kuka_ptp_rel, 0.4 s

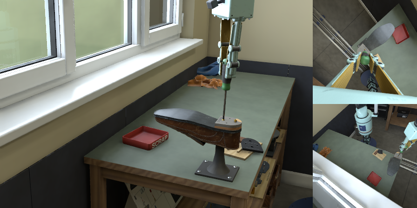R joints -45 38 88 0 54 -161, 629 590 1141, 0 0 -100, 43 -90 0, 31. Torso joints 213. Base. Camera 691 1876 1429, 12 -94 -31, -99 -13 2

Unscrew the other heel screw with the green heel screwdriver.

PTP_REL {A1 0.01, A2 -0.21, A3 -0.43, A4 0.10, A5 0.76, A6 15.07}
GRIP(0.3)
